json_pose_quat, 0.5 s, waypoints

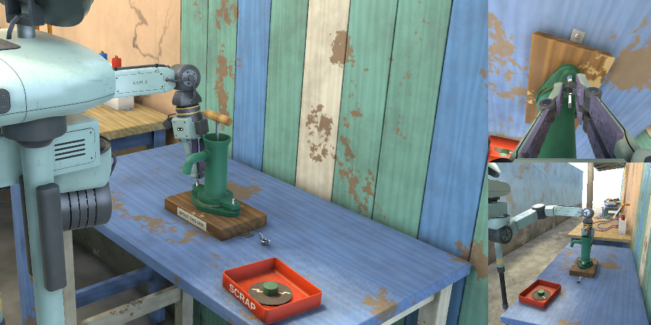R 708 262 109, 6 -18 -98, 96 27 0, 16. Base. Camera -288 -1020 727, 63 70 -34, 75 -66 4
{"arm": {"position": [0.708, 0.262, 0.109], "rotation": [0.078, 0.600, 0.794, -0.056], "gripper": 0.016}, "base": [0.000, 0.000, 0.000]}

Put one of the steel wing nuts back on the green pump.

{"arm": {"position": [0.708, 0.261, 0.096], "gripper": 0.000}}
